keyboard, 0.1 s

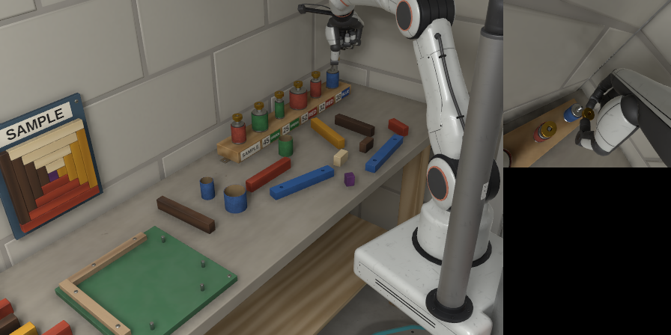R 230 700 1700, -1 100 -2, 21 2 98, 10, tips 25 44 155, 25 87 157, 9 64 89, -14 61 80, -31 60 72. Base. Camera 832, -3 54 84, 100 5 0

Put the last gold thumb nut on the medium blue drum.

> d2 f3 w8 x10
